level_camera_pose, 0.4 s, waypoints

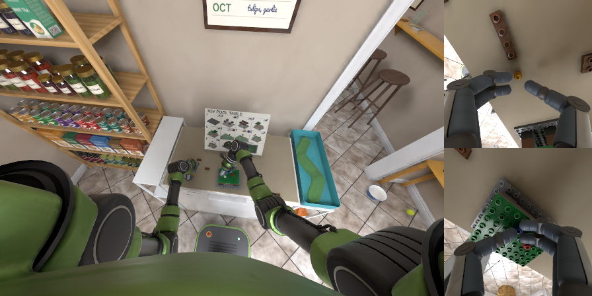R 38 880 380, 0 100 0, 78 0 63, 2, tips 0 -10 128, 12 11 131, -12 8 131. L -190 912 381, 0 100 0, 50 0 87, 18, tips 0 18 129, 12 -17 131, -12 -17 131. Base. Camera 947, 0 84 54, 100 0 0
R509720345500600500578500563002t500500500i500500500m500500500 L452728345500600500550500587018t500500500i500500500m500500500 B500500500

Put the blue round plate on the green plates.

R510717345500600500579500562007t500498500i500502500m500502500 Lt500500501 B499500500
